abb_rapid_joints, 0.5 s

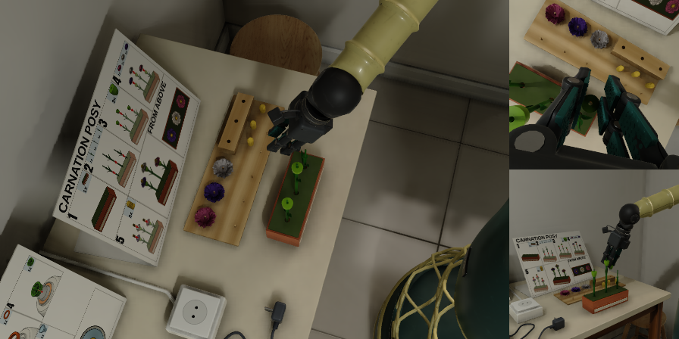R joints 149 39 48 127 -76 -55 63, 625 -110 175, 41 9 -91, 22 -98 0, 21. Torso joints 439. Base. Camera 451 449 1382, 16 -37 -92, -95 -30 -4
MoveAbsJ [149.5,39.1,47.8,127.4,-76.1,-55.2,62.8], vmax, fine, tool0;
g_MoveTo 21.3;
Set_torso [438.5];
Set_base [0.0,0.0,0.0];

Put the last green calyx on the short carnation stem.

MoveAbsJ [155.1,37.0,47.2,130.6,-73.6,-59.4,77.2], vmax, fine, tool0;
g_MoveTo 0.4;
Set_base [-0.1,0.0,0.0];
